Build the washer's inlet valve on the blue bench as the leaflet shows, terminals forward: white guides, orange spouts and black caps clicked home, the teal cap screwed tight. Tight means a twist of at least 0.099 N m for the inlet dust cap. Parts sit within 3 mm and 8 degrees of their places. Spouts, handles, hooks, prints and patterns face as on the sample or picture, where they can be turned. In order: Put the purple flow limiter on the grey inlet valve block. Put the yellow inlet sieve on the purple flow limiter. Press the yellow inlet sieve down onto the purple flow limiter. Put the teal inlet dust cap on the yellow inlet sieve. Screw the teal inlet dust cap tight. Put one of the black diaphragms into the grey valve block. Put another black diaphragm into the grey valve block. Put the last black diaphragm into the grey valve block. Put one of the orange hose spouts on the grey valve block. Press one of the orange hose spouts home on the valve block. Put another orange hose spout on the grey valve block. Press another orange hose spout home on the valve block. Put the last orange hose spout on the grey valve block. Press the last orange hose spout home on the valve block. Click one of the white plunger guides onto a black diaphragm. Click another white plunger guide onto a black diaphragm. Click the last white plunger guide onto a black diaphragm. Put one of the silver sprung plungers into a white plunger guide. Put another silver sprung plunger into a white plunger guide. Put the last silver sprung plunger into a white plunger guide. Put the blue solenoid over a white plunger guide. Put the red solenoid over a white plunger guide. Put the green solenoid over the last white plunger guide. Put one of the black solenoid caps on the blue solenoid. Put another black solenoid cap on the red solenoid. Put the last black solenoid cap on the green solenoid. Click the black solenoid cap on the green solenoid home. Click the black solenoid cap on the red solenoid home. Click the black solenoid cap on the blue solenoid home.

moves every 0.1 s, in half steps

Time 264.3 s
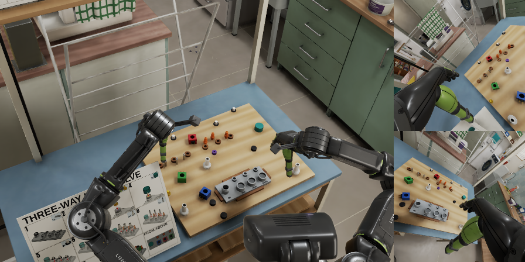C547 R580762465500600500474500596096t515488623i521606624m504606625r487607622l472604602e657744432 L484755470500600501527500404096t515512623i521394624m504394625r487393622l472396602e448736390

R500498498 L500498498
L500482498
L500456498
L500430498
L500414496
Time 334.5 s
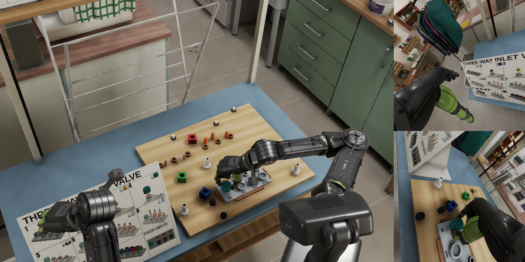C547 R540806472496600501404496526019t516522625i515566626m507545563r490543556l478542551e640763481 L440732380500600500591500459096t515512623i521394624m504394625r487393622l472396602e482725309

R502500498t500496500i500503500
Rt500493500i500509500m500499502r500499501l500499501
R500498498500496500500t499496500i500509499m500499505r500500503
R500496498500486500500t499500500i500506500m499499506r500498506l501498505
R501496496500472500500m499500506r500499503l501499504e503508496
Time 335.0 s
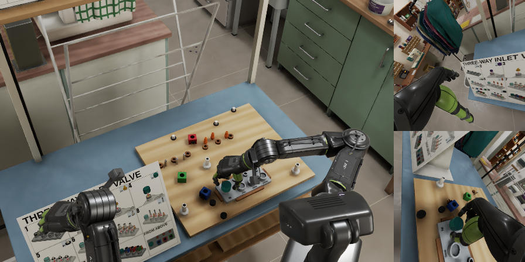C547 R540807472497600500402497519028t515517624i515576625m506544568r490542560l478540554e640764481 L441732381500600500591500459096t515512623i521394624m504394625r487393622l472396602e482725309

R501498496500448500500i500499500m499500506r500497504l501498504
R501496496500426500500m500500505r500499505l501499503
R501496496500414500500m500500502
R501496496500410500500m500500502r500500502
R501496494500404500500r500500501l500500501
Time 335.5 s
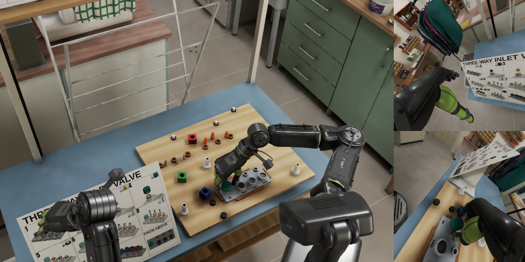C547 R540806471498600499413498450026t515518625i515575625m506544573r490540565l479538558e636762483 L441732381500600500591500459096t515512623i521394624m504394625r487393622l472396602e482725309

R503496495498396500500
R503496495498388500500e412462531
R503496495498386502500l500501501
R503496496498386502500e396456521
R503498496500386500500
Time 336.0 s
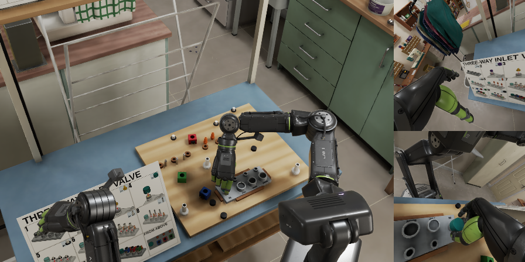C547 R541806471500600497498497400026t515518624i515575625m506544574r490540566l478539559e613753491 L440732381500600500591500459096t515512623i521394624m504394625r487393622l472396602e482725308

R503496496500386500500
R505498497498386500500e404474499
R504498499500386500500
R502498500500386500500
R502498498500392500500e439486489
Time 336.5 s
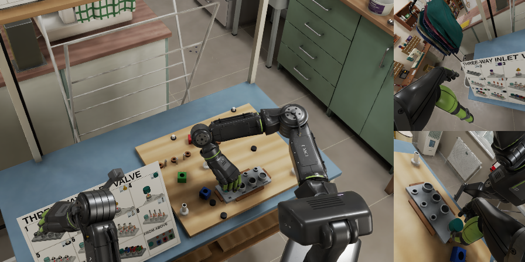C547 R541806471503600498586497448027t515518625i515575625m506544574r490540566l478539560e589747491 L440732380500600500591500459096t515512623i521394624m504394625r487393622l472396602e482725308

R502498498500400500500
R502498498500418500500t500505500i500495500
R500498498500442500500t500502500
R500498498500468500500t500501500i500495500
R502498498500488500500t500499500i500495500
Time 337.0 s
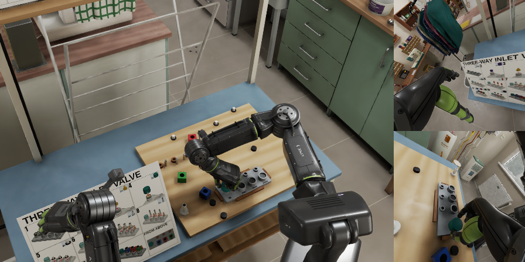C547 R541806471503600500600497502023t515519625i515571625m506544574r490540566l478539560e583745489 L440732380500600500591500459096t515512623i521394624m504394625r487393622l472396602e482725308

Ri500495500
Ri500495500
Ri500495500
Ri500495500
Ri501494500
Rt500506499i500496499
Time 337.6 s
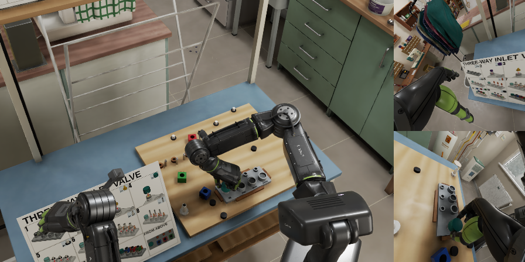C547 R541806471503600500600497502020t515519625i515563626m506544574r490540566l478539559e583745489 L441732380500600500591500459096t515512623i521394624m504394625r487393622l472396602e482725308

Rt500511498i501492497m500500498r500500498l501500498
Rt501516497i502488495m500500497r500500497
Ri502487496l501500497
R502498498500504500500t501515497m500500497r500500497
R502498498502514500500i502487496m500500497r500500497l501500498
R500498498502534500500m500500497l500500498e502498500
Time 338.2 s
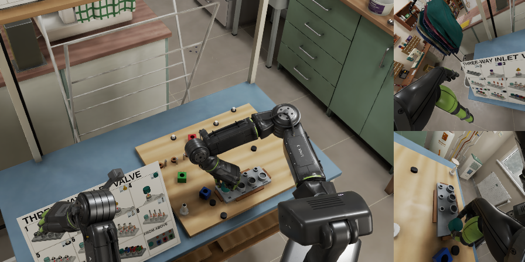C547 R541806471503600500600497494018t515520624i516563625m506544569r490540562l479539556e583745489 L440732380500600500591500459096t515512623i521394624m504394625r487393622l472396602e482725308

R501500496500554500500m500500497r500500497l500500498
R501500496500570500500
R501500496500582500500t502515497m500500497r500501497l500501498e529506506
R501500496502590500500
R500500498502592500500m500500497r500501498l500501498
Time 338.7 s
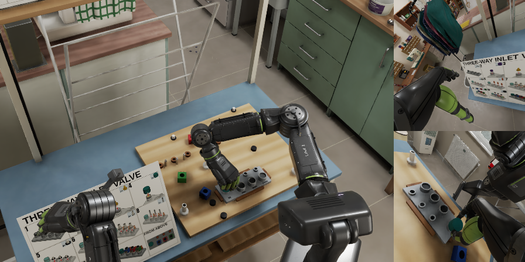C547 R541806470502600499572497430018t515520624i516563625m506544565r490541558l478540553e590746491 L440732380500600500591500459096t515512623i521394624m504394625r487393622l472396602e482725308

R500500498500592500500
R500500498500592500500e569510504
R500500498502592500500m500501498r500501499l500501499
R500498498502592502500
R500500500502592502500
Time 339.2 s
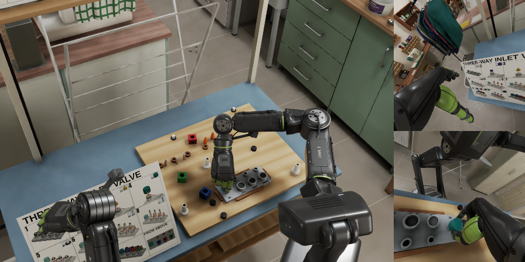C547 R540806471500600497495497400019t514521624i516563625m506545562r490542557l478542551e608751491 L440732380500600500591500459096t515512623i521394624m504394625r487393622l472396602e482725308

R500500500502590500500t503514497r499501499
R500500500502592500500
R502500500502592500500
R502498500502592502500
R502500500502592500500
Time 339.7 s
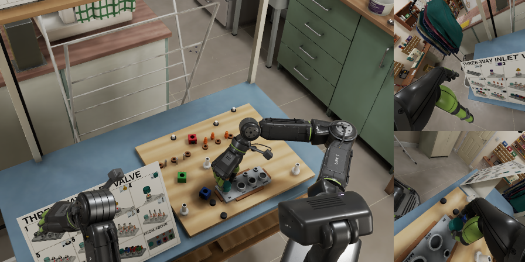C547 R539806471498600498422497438018t515522624i516564625m506545562r489542556l478542551e630759486 L440732380500600500591500459096t515512623i521394624m504394625r487393622l472396602e482725309

R502500500502590500500e557532471
R502500498504590501500
R502500498504586501500
R504500499502576500500
R502498498502562500500
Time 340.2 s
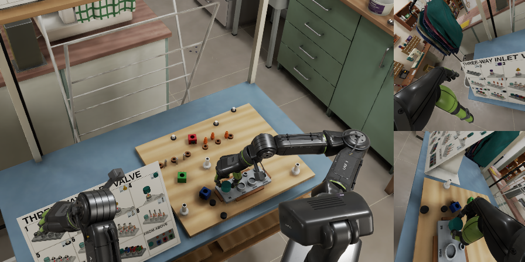C547 R539807472497600500400497509018t516522624i516564625m506545562r489542556l478542551e640764481 L441732380500600500591500459096t515512623i521394624m504394625r487393622l472396602e482725309

R502498498502544500500
R502498498502526500500
hold
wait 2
Rt501507499i501492498
R503500496500498498500t500501500i500499500
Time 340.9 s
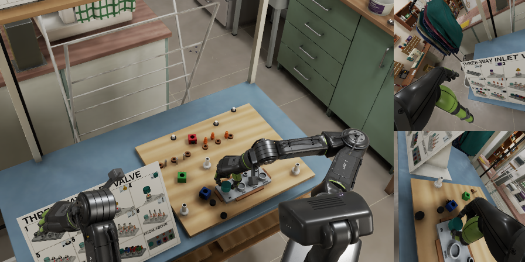C547 R539807472497600501403497525018t516521624i516564625m506545562r489542556l478542551e640764481 L441732381500600500591500459096t515512623i521394624m504394625r487393622l472396602e482725309

Rt500498500i500502500
Rt500496500i500504500
R500498498t500494500i500509500m500499502r500499502l500499501
R500498498500498500500t499496500i500510500m500499507r500499504l501498503
R500496498500488500500t499501500i500506500m500498507l501498506
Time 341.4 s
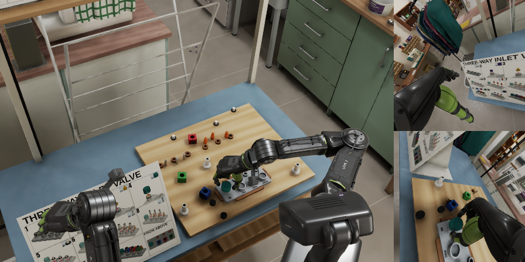C547 R540807472498600501403497524028t516516624i515574626m506544565r490541558l478541552e639763482 L441732381500600500591500459096t515512623i521394624m504394625r487393622l472396602e482725309

R501496496500476500500m500499507r500499506l500500504
R501496496500456502500m500500505l500500502
R501498496500436500500m500501504r500499505l500500502e500506500
R501498496500422500500r500500502
R501496494500414500500r500500502
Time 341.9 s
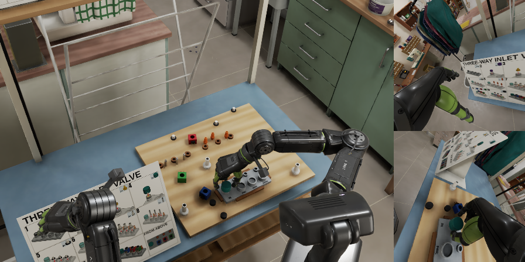C547 R540807472498600500401498486026t515518624i515576626m506544573r490540565l478540557e639764482 L441732381500600500591500459096t515512623i521394624m504394625r487393622l472396602e482725309

R503498495498408500500m500500501l501500501
R503496495498400500500l501500501
R503496495498392502500
R503496495498388502500l500500501
R503496495498386500500e393458525
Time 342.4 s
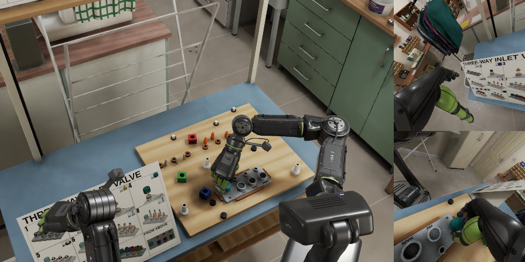C547 R540807471499600497459497409026t515519624i515576626m506544574r490540566l479540559e621756489 L440732381500600500591500459096t515512623i521394624m504394625r487393622l472396602e482725309

R503496495500386500500
R503496496500386500500
R505498497498386500500e398474501
R502498498498394500500
R502498500500408500500
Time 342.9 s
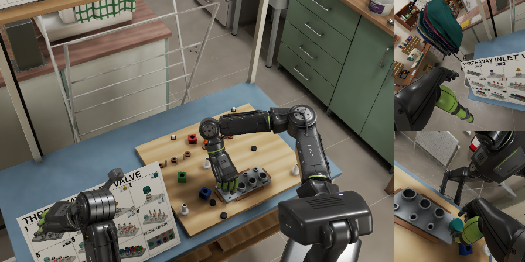C547 R541806471502600497550496414026t515519624i515576626m506544574r490540566l478540559e595748491 L440732381500600500591500459096t515512623i521394624m504394625r487393622l472396602e482725308

R502498498500426500500t500504500i500495500e448490493
R502498498500450500500
R502498498502472500500t500499500i500495500
R502498498502488500500i499494500
hold
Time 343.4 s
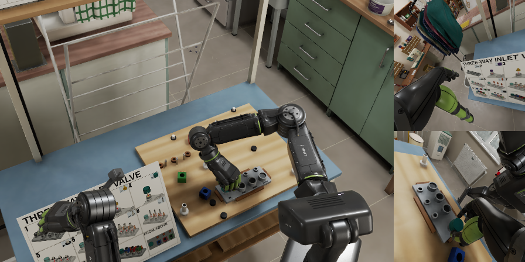C547 R541807471503600499586497449023t516519624i516571626m506544574r490540566l478540559e588746490 L440732381500600500591500459096t515512623i521394624m504394625r487393622l472396602e482725308

R501498496500500500500i500494500
Ri500494500
Ri501494500
Rt499502500i500497499
Rt500508499i501493497m500500499r500500499l501500499
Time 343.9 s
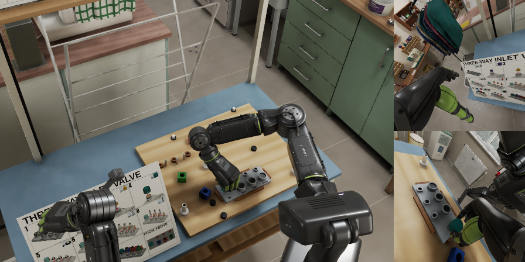C547 R541807471503600499586497449021t515518624i515564626m506544574r490540566l478540559e587746490 L441732380500600500591500459096t515512623i521394624m504394625r487393622l472396602e482725308

Rt501513498i502489496m500500497r500500497l501500497
Rt501515498i502487496
Rm500500497r500500497
R502496498500506500500i502487496m500500497r500500497l501500498
R502498498500516500500m500500497l501501498
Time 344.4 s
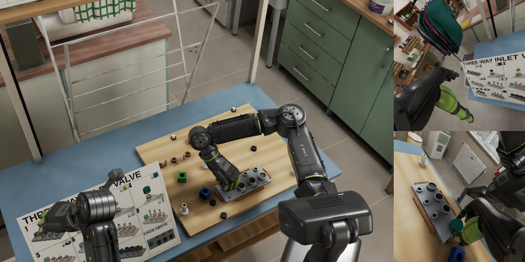C547 R541807471503600499584497446019t515520624i516563625m506544570r490540562l479540555e588747490 L440732380500600500591500459096t515512623i521394624m504394625r487393622l472396602e482725308

R500500498500534500500m500500497r500500497l500501498
R499500496502558500500e530504504
R499500496502576500500m500500497r500501497l500500498
R498500498500586500500
R498500498500590500500m500500497r500501498l500501498
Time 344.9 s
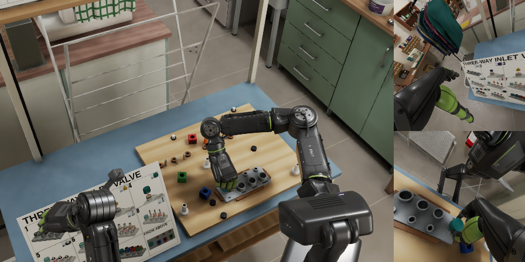C547 R540807471502600497537497407019t515520624i516563625m507544566r490541558l479541553e598749492 L441732380500600501591500459096t515512623i521394624m504394625r487393622l472396602e482725308

R498500498502592500500e576516499
R498500498502592500500t503513497m500501497r500501499l500501499
R500500500502592502500
R500500500502590502500
R500500500502590500500r500501499l500500499
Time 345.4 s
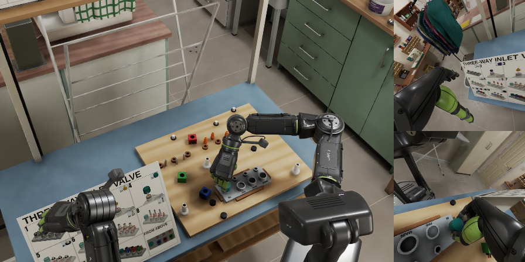C547 R539807471499600498455497411019t515521624i516563625m507545563r490542557l478542552e620755490 L441732380500600500591500459096t515512623i521394624m504394625r487393622l472396602e482725308

R500500500502592500500
R500500500502592500500
R502500500502588502500e563532470
R502500500502582502500
R502500500502570500500
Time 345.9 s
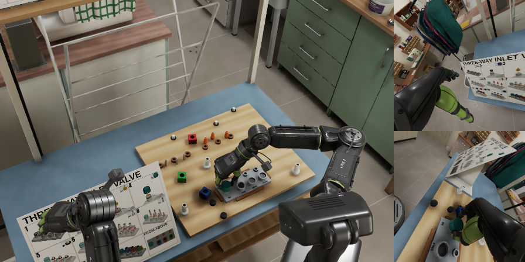C547 R539807472497600499405496470019t514521624i516564625m507545563r490542556l478542551e637763483 L441732380500600500591500459096t515512623i521394624m504394625r487393622l472396602e482725309

R502498500502556498500e517510489
R502500500502548498500
R502500500502542500500t505512498i501487496r499501500
R504498499502534500500
R504498499502524500500
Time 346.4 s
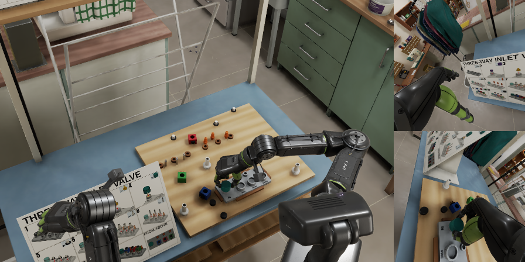C547 R539807472496600500400496508018t511521624i516563625m507545563r490543556l478542551e640764481 L440732380500600500591500459096t515512623i521394624m504394625r487393622l472396602e482725309

R502498498500496500500t509512498
hold
hold
hold
hold
R502498498500498500500t508510499i501491498
